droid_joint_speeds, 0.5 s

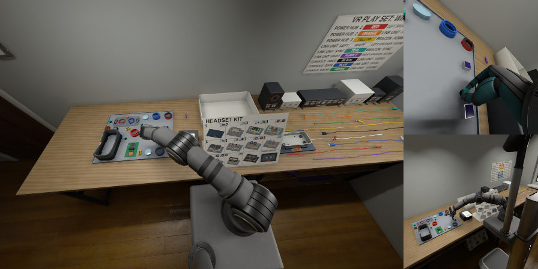R joints -48 70 -5 56 -41 51 102, 526 339 807, 0 0 -100, 88 -48 0, 4, tips 13 27 104, 13 50 106, 5 37 57. Torso joints 576. Base. Head -5 55. Camera 12 154 1537, 57 -5 -82, -9 -100 0

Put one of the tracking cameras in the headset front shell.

[0.08, -0.56, 0.02, 0.45, -0.01, -0.02, -0.20, 1.00, 0.000, 0.000, 0.000, 0.000, 0.000, 0.000, 0.000, 0.003, -0.009, 0.001, 0.000, 0.000, 0.000, 0.00, 0.00]
